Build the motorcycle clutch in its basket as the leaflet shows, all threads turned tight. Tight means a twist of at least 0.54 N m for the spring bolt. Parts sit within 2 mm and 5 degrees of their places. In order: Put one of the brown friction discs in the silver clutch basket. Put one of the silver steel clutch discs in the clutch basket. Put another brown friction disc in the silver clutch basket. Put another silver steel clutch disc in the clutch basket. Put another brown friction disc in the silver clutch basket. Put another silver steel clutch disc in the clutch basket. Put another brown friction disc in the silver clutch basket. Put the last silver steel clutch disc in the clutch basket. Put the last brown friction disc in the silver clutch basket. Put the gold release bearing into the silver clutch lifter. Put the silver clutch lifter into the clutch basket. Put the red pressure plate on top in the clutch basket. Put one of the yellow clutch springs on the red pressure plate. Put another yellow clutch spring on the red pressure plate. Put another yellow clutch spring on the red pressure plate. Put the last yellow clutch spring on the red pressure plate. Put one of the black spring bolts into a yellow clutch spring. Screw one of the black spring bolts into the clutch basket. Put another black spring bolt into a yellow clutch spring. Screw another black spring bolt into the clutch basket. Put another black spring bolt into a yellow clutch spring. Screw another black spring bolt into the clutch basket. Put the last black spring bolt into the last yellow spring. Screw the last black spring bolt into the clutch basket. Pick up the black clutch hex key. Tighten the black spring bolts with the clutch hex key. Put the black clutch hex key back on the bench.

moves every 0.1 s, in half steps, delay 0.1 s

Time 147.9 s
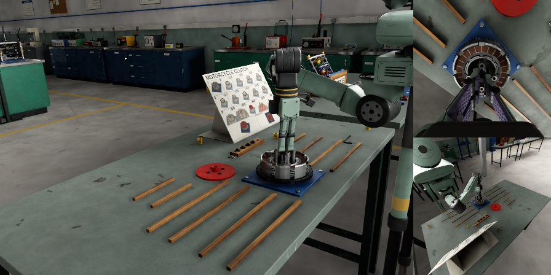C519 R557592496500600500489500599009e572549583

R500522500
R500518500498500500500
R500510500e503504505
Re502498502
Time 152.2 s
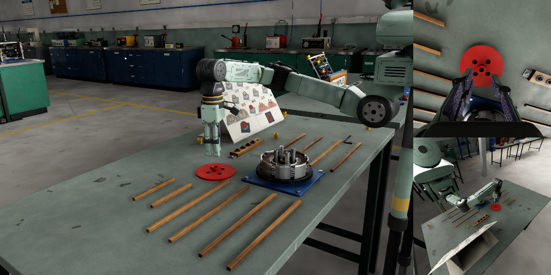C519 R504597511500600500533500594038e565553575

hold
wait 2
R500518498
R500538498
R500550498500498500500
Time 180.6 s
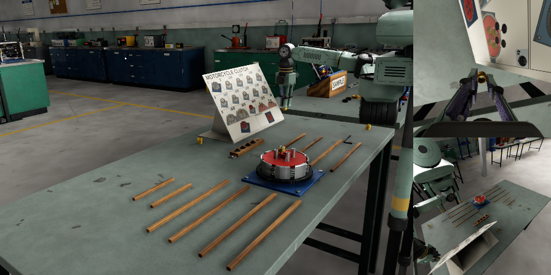C519 R591596659499600501439499579018e667550610

R482476389498484498500e527482484
R478486384498480500500e526490487
R478492382496480501500e518488488
R478492382496478501500
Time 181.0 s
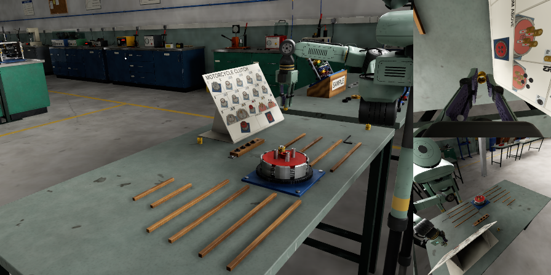C519 R588593638500600501430499571018e671547608

R478492384498478498500
R479492386498480498500e497486496
R479492386498480500500e491484498
R478492384498478500500e484486501
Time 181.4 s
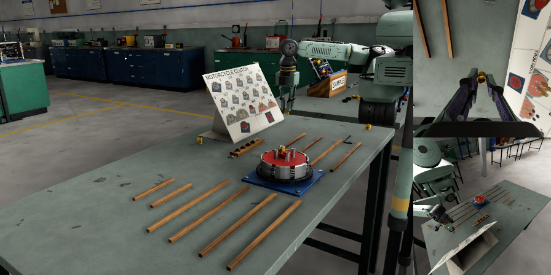C519 R583591613500600501420499559018e673544606

R478492382496478501500e475488505
R478492382496478499500e464480505
R478492382498478500500e458478506
R478492380498478500500e447484511
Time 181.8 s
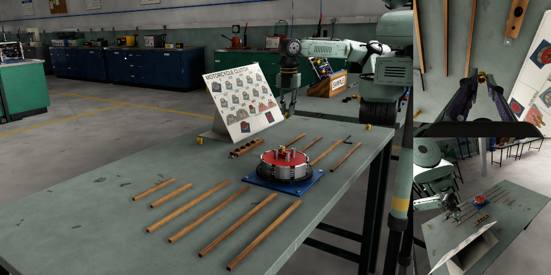C519 R578589584500600501410500544018e665539607

R478492382498478500500e427504521
R478494384498478500500
R479494386498478498500e409494512
R478492382498478498500e392498512
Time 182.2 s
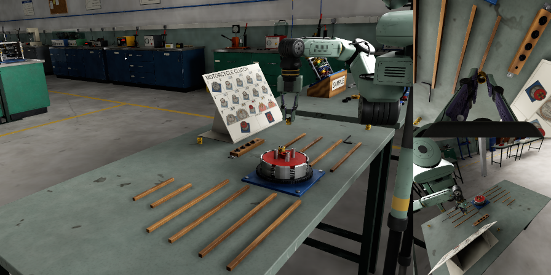C519 R574587563500600501405499531018e653538609

R478492382498478500500e380500502
R479492386498480500500e374502493
R480492384498478500500e358510482
R478492384498478500500e365498466
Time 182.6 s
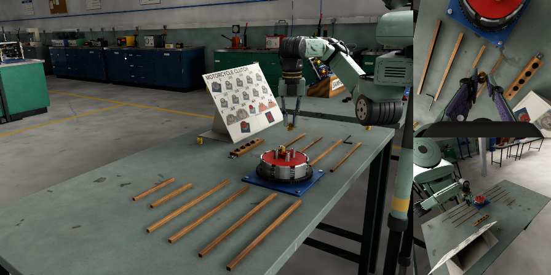C519 R570585537500600501401500515018e627537609

R478492384498480500500e364502452
R478490384498480500500e369500439
R480492390498480500500e380504431
R482494400498480500500e394508430
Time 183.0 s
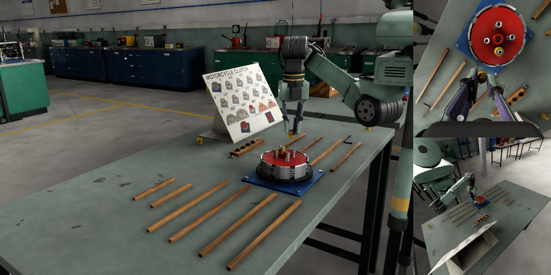C519 R566584512500600501400500499018e597537598

R486496421498484500500
R491496447498490500500
R495498475
R498500492
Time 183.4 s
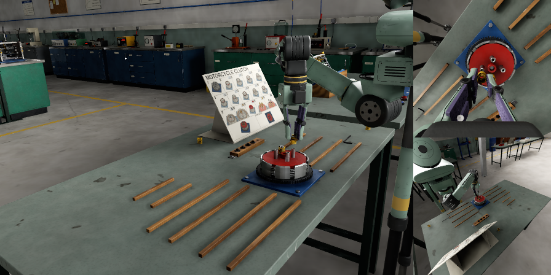C519 R563583497500600500401500489018e580536584

hold
hold
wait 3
R500512500
R500526500
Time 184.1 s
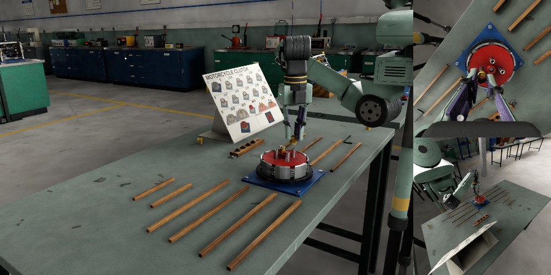C519 R563583497500600500401500489018e580537585

R500530500
R502526500
R502534500
R502540498
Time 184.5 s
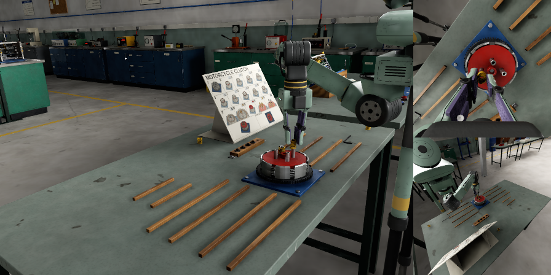C519 R563586497499600500401499490019e579538585

R500530498
hold
hold
hold
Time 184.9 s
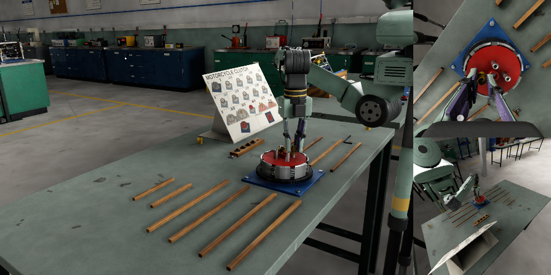C519 R563592497500600500401500489018e578540585

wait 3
R498500500
hold
hold
R498500500500500500510
R498500500500500500508
hold
